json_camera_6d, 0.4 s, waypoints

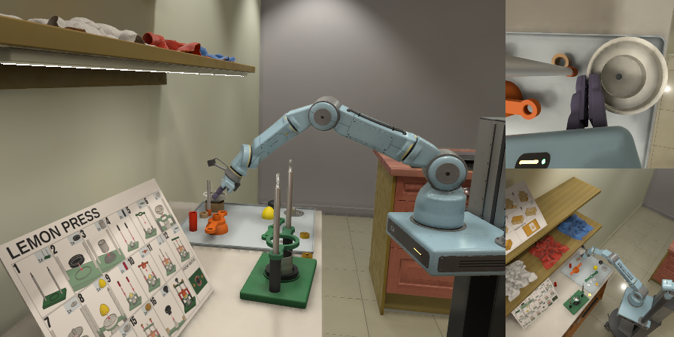R -139 101 1489, -65 75 11, -8 -22 97, 2. Base. Camera 495, 1 -98 -22
{"arm": {"position": [-0.139, 0.101, 1.489], "rotation": [-0.756, -0.622, -0.205, -0.084, -0.218, 0.972], "gripper": 0.002}, "base": [0.000, 0.000, 0.000]}

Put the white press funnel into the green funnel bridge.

{"arm": {"position": [-0.136, -0.042, 1.454], "rotation": [-0.755, -0.623, -0.202, -0.083, -0.215, 0.973], "gripper": 0.000}, "base": [0.000, 0.000, 0.000]}
